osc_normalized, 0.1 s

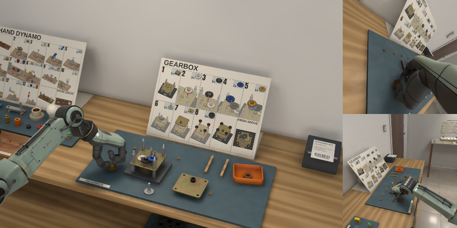R 491 -225 883, -10 -15 -98, 69 -72 4, 0, tips 22 43 129, 25 67 131, 8 53 82, -13 48 73. Camera -777 -712 1944, 83 19 -53, 25 -97 4

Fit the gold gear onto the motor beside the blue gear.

[-0.001, 0.000, 0.029, 0.000, 0.000, 0.000, 1.00, 0.000, 0.000, 0.000, 0.000, 0.000, 0.000, 0.000, 0.000, -0.008, 0.000, 0.003, -0.007]
